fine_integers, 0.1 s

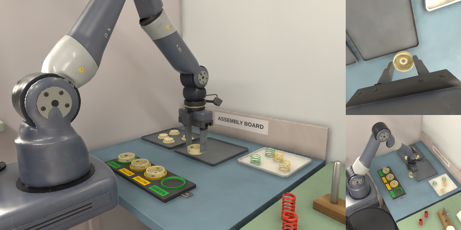R 494 -9 65, 1 0 -100, 0 -100 0, 54. Base. Camera -101 -600 365, 63 74 -23, 76 -65 -4
49368,-900,6487,-31382,8,-93,5370,0,0,0

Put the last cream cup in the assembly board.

44451,-3073,6639,-31401,10,-11,5184,-6,-5,0
